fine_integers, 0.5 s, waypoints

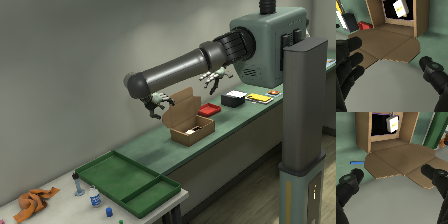R 546 -173 1073, 8 71 -70, -25 69 68, 81, tips 0 -50 145, 23 101 130, 0 49 147, -23 102 129. L 553 172 1076, 9 -72 -69, 25 69 -68, 79, tips 0 49 145, 23 -48 147, 0 -48 147, -23 -48 147. Base. Camera -737 1266 1798, 69 -60 -40, -69 -72 -11
54568,-17317,107272,-2979,27380,11297,8101,0,-4985,14488,2303,10145,12989,0,4886,14665,-2303,10199,12948,55302,17240,107602,2892,27216,-11344,7927,0,4901,14526,2303,-4791,14679,0,-4796,14679,-2303,-4801,14676,0,0,0

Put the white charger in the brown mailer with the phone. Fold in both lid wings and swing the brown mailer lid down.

54567,-17326,107262,-2978,27378,11297,10683,0,-5074,14482,2303,7712,14588,0,7688,14091,-2303,7442,14669,55307,17225,107599,2888,27212,-11362,7949,0,4920,14521,2303,-4829,14678,0,-4835,14677,-2303,-4840,14675,0,15,-3
